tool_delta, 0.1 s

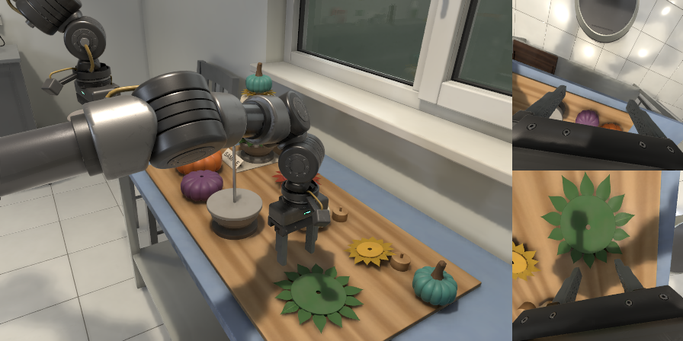R 89 514 615, 1 100 -3, -84 -1 -55, 61. L -319 341 768, 0 100 0, -64 0 77, 110. Base. Camera 583, 1 47 88, 100 -2 0

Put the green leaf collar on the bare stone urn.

R500496501501500500500 L501499500
